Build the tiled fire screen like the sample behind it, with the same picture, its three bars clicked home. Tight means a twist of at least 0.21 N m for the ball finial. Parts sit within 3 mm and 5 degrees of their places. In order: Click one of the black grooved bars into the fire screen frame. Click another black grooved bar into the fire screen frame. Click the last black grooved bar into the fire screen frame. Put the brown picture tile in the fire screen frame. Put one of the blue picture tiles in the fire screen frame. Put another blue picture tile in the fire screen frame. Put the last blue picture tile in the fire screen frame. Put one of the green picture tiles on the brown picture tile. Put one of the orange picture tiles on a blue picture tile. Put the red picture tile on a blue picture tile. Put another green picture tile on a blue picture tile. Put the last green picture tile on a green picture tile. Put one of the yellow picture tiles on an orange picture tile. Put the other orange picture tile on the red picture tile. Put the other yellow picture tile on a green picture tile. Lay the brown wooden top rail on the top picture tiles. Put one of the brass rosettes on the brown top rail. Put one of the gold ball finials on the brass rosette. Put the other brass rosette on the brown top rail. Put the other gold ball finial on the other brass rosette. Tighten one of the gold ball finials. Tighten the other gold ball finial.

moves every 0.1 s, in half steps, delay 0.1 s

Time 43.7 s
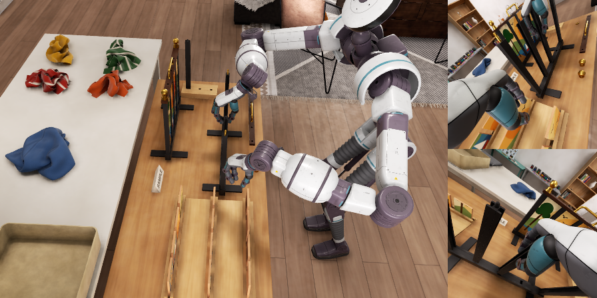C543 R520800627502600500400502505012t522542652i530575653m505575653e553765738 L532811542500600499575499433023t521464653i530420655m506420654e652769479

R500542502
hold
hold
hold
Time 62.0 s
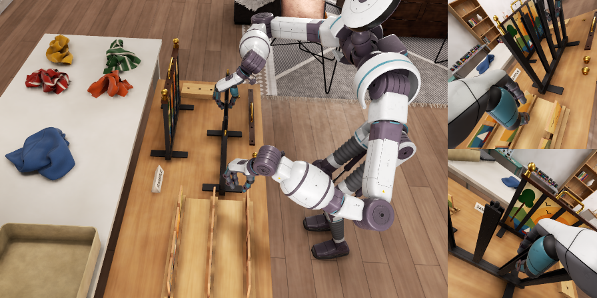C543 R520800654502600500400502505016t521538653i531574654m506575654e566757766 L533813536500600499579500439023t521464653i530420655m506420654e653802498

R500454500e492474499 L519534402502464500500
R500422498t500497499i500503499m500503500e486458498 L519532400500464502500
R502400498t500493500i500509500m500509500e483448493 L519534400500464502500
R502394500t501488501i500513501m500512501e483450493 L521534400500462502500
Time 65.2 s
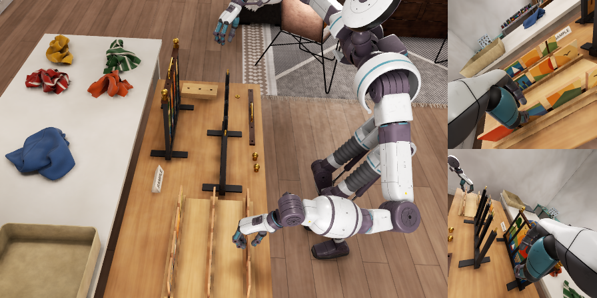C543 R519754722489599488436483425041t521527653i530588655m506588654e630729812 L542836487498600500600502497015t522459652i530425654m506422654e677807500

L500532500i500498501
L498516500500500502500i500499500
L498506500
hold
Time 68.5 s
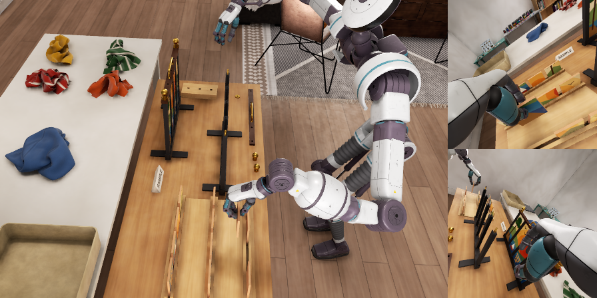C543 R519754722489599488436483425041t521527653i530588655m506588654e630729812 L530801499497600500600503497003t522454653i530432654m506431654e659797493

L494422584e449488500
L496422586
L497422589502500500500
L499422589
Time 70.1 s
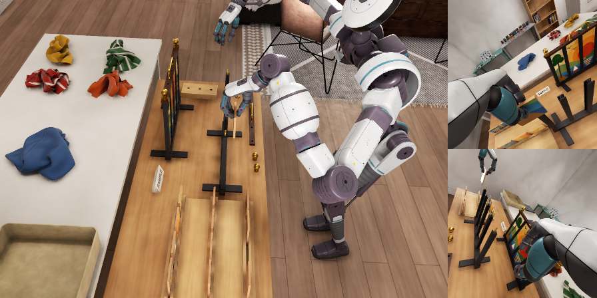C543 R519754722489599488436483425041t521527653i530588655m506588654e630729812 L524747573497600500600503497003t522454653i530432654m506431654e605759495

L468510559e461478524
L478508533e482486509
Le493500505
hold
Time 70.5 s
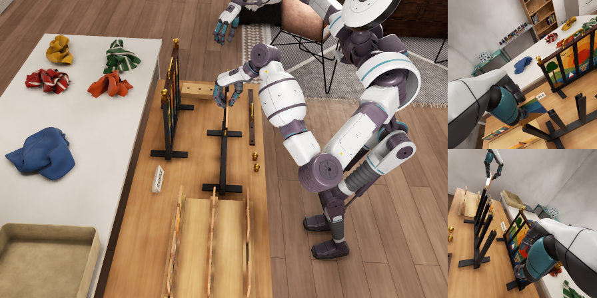C543 R518754722489599488436483425041t521527653i530588655m506588654e630728812 L518748587497600500600503497003t522454653i530432654m506431654e595754501

L500498498
hold
hold
hold
hold
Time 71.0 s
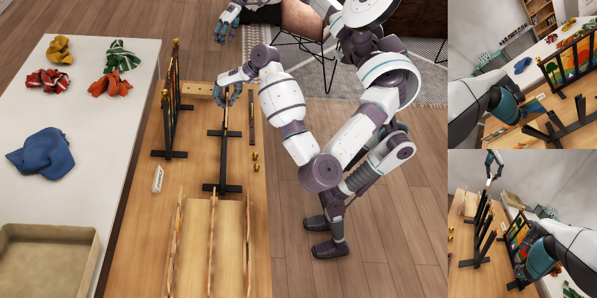C543 R518754722489599488436483425041t521527653i530588655m506588654e630728812 L517748587497600501600503497003t522454653i530432654m506431654e595755501

L501508504496500501500
L500516510489500502500
L500520512488500502500
L500518512488500502500t502483494i500511496
L501518506488500500500
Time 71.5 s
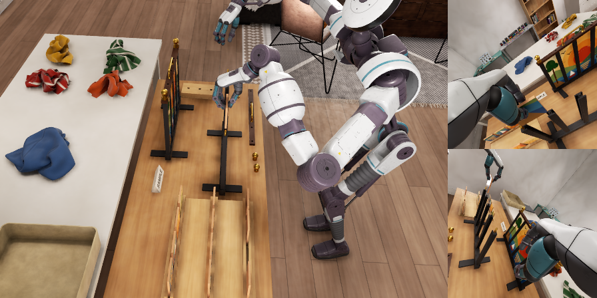C543 R519754722489599488436483425041t521527653i530588655m506588654e630728812 L517751588496600495600504497003t522454653i530432654m506431654e594755502

L501516504486500500500
L500516500
L500516502
L500512502
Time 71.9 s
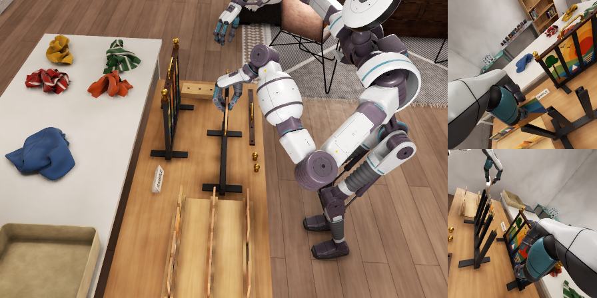C543 R519754722489599488436483425041t521527653i530588655m506588654e630728812 L518755589495599487600504497003t522454653i530431654m506431654e592755504

L499508504502500500500
L500506500508500499500
L501506494512500500500
L500510488514500500500
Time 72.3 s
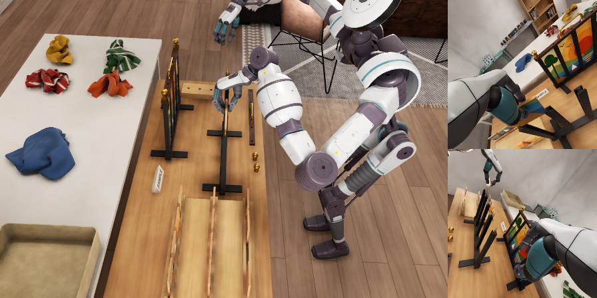C543 R518754722489599488436483425041t521527653i530588655m506588654e630728812 L517757590495599489600504497003t522454653i530431654m506431654e593756503

L500514486514500500500
L500520488510500500500
L502520490506500499500
L501514494504500501500
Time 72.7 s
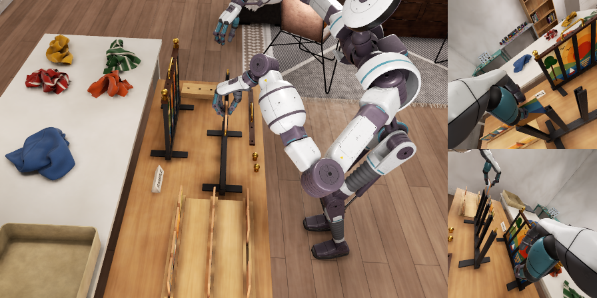C543 R519754722488599488436483425041t521527653i530588655m506588654e630728812 L518760587496600498600504497003t522454653i530431654m506431654e598760500

L500504498
hold
hold
L500520500
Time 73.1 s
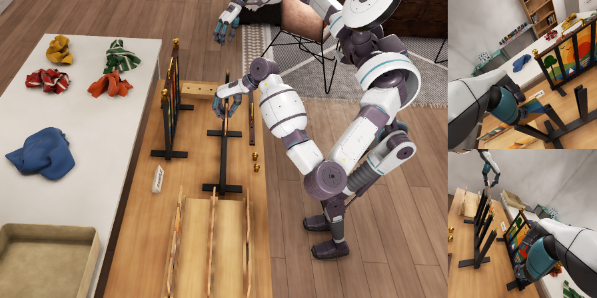C543 R519754722488599488436483425041t521527653i530588655m506588654e630728812 L518761587495600499600505497003t522454653i530431654m506431654e600761499

L500542500
L500574500e526526492
L498590500
L500604500
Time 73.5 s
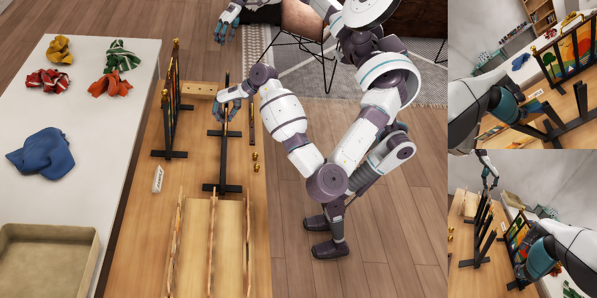C543 R518754722488599488436483425041t521527653i530588655m506588654e630728812 L517769587495600499600505497003t522454653i530431654m506431654e603764498

L500608500
L500610500
L500610502e537540496
L500608502e533536499
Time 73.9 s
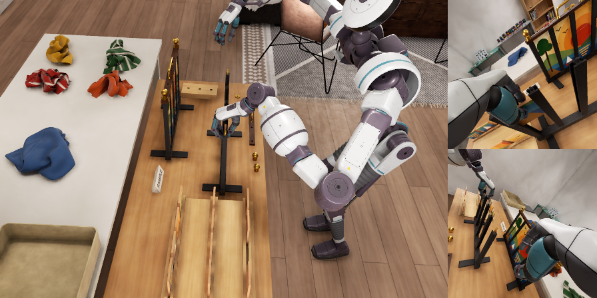C543 R519754722488599488436483425041t521527653i530588655m506588654e630728812 L518791586496600499600504497003t522454653i530431654m506431654e611774497

L500608500e532536501
L500610500e532540503
L498606500e530538505
L500596500e525534506
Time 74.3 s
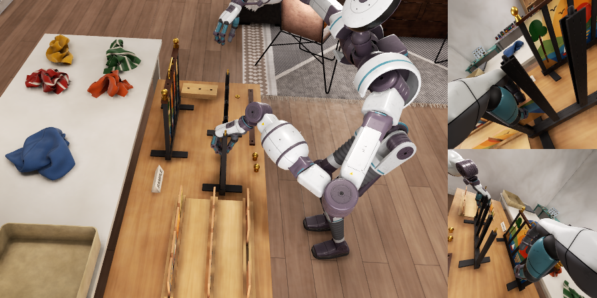C543 R519754722488599488436483425041t521527653i530588655m506588654e630729812 L518812587496600499600504497003t522454653i530432654m506431654e617781497

L500580500
L500558500
L500538502t502487496i499508497m500504498
L500518500t501496499i500503499m500502499
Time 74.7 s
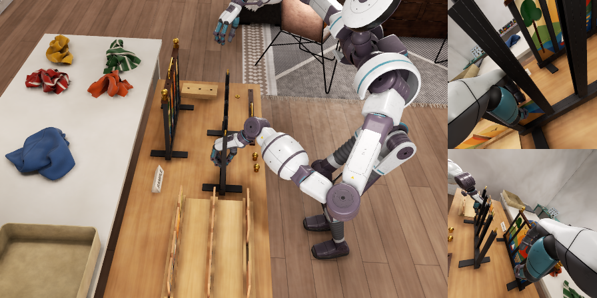C543 R519754722488599488436483425041t521527653i530588655m506588654e630729812 L518829587496600499600504497003t522454653i530432654m506431654e622787498

Lt500501500i500499500m500499500
hold
Li500499500m500499500
Lt500501500i500499500m500499500
Lt500503500i500497500m500497500
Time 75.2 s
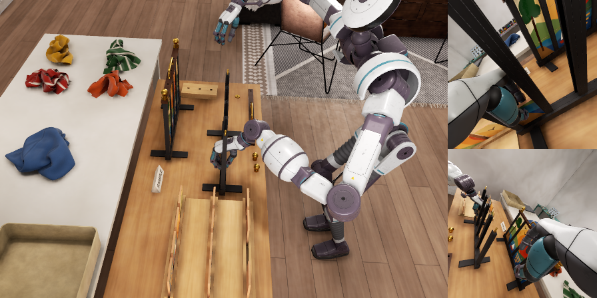C543 R519754722488599488436483425041t521527653i530588655m506588654e630729812 L518831587495600499600505497007t522456653i530430655m506429654e622788498

Lt500504500i500497500m500496500
Lt500503500i500497500
Lt500501500i500497500m500498500
hold
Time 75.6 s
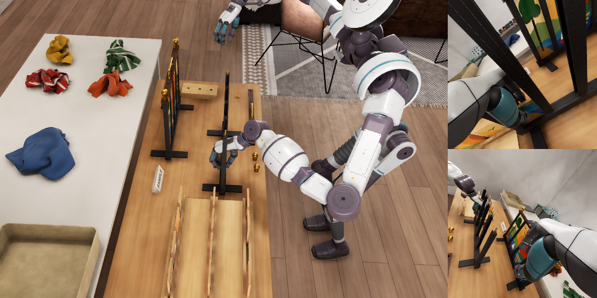C543 R519754722489599488436483425041t521527653i530588655m506588654e630729812 L518832587495600499600505497014t522460653i530426655m506426654e622788498

Lm500499500
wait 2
L500478500t500503500i500496500m500496500
L500456500t500504500i500495500m500495500
L502446500
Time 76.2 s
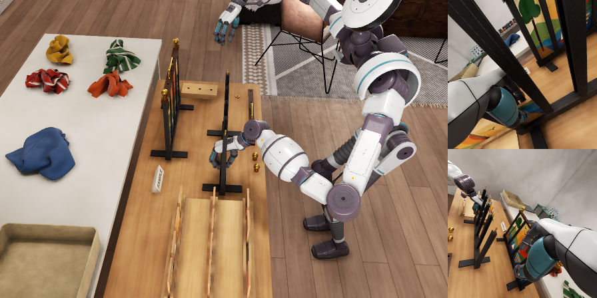C543 R519754722489599488436483425041t521527653i530588655m506588654e630729812 L518831587496600499600504497016t522461653i530424655m506424654e622788498

L512456500
L536464500e509478483
L563470498
L586476494
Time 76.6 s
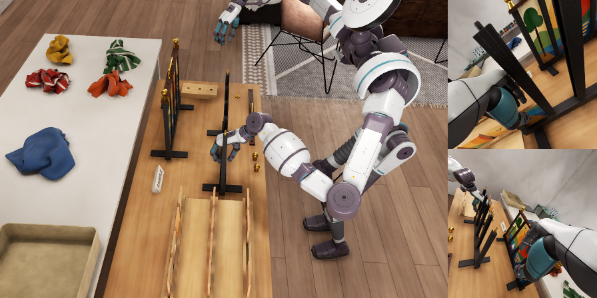C543 R518754722489599488436483425041t521527653i530588655m506588654e630729812 L521821586495600499600505497024t521464653i530420655m506420655e622784496

L591482487
L579490475
L559494461
L533500437e565444454
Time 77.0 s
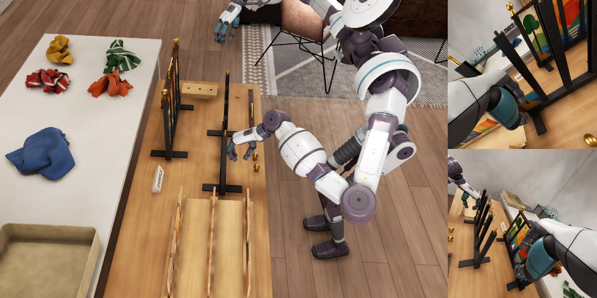C543 R519754722488599488436483425041t521527653i530588655m506588654e630729812 L537817584495600499600505497024t521464653i530420655m506420654e632780489

L512502417
L490506401501500496500
L475508396
L457510397
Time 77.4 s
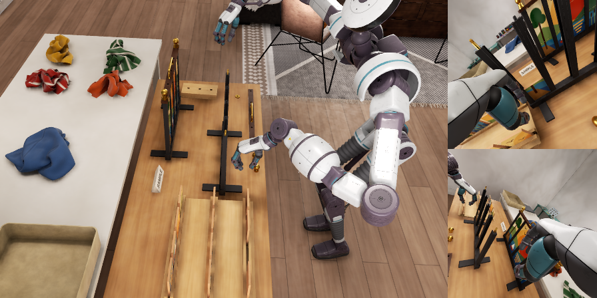C543 R519754722488599488436483425041t521527653i530588655m506588654e630729812 L541817569496600499600504497024t521464653i530420655m506420654e645768480

L444514401
L433514404
L427512404e494486497
L424512410
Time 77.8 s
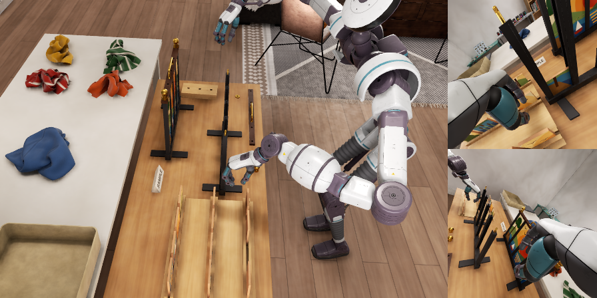C543 R519754722488599488436483425041t521527653i530588655m506588654e630729812 L530820549497600500600503497024t521464653i530420655m506420654e650762477

L424512412
L423514414
L421514414500500502500
L417514417
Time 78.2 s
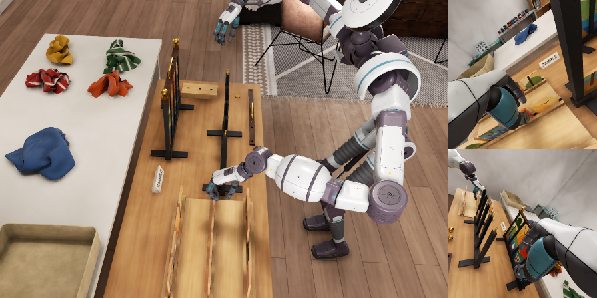C543 R519754722488599488436483425041t521527653i530588655m506588654e630729812 L515822531497600500600503497024t521464653i530420655m506420654e646762478

L417514417
L416512419
L419512417e441512523
L416514419
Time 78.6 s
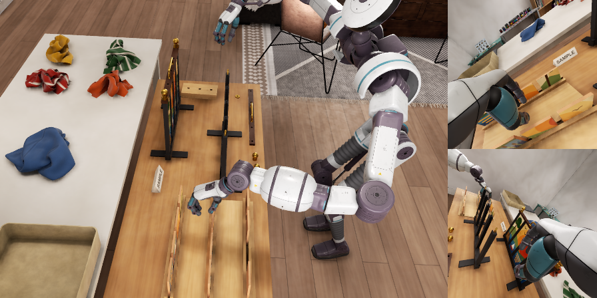C543 R519754722488599488436483425041t521527653i530588655m506588654e630729812 L498825514497600500600503497024t521464653i530420655m506420654e636767482

L416514419500500502500
L418516423
L424512424
L437510441
